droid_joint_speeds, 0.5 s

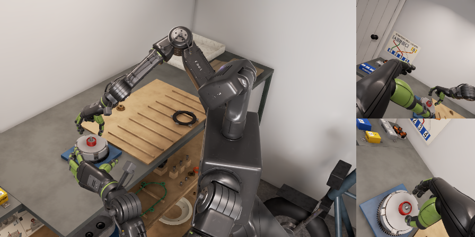R joints -46 139 36 112 70 -43 78, 525 -222 128, 3 0 -100, 100 0 3, 55, tips 15 12 124, 24 82 125, 6 82 125, -10 40 66, -22 39 59. L joints 23 46 -3 140 65 -50 80, 408 108 304, 16 -96 -24, -97 -10 -23, 96, tips 15 12 123, 21 -106 124, 4 -106 125, -13 -107 122, -28 -104 102. Torso joints 381. Base. Camera 135 987 1107, 4 -81 -58, -99 -11 9

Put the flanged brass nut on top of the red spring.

[0.16, -0.31, -0.13, 0.22, -0.60, -0.10, 0.20, 0.57, 0.000, 0.015, 0.000, 0.000, -0.017, 0.000, 0.000, -0.016, 0.000, 0.000, 0.000, 0.000, 0.000, 0.000, 0.000, 0.00, 0.00, 0.00, 0.00, 0.00, 0.00, 0.00, 0.00, 0.000, 0.000, 0.000, 0.000, 0.000, 0.000, 0.000, 0.000, 0.000, 0.000, 0.000, 0.000, 0.000, 0.000, 0.000, 0.000, 0.000, 0.000, 0.000]
